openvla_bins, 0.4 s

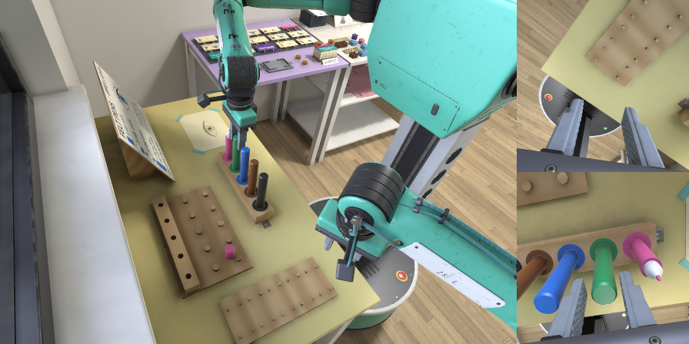R -57 -88 885, -8 69 72, -46 -67 59, 34. L 159 151 608, 2 57 82, -84 -43 32, 40. Base. Camera 733, 8 -69 -72

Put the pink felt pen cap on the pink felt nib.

130 116 105 128 128 128 79 128 128 128 128 128 128 92 128 128 128
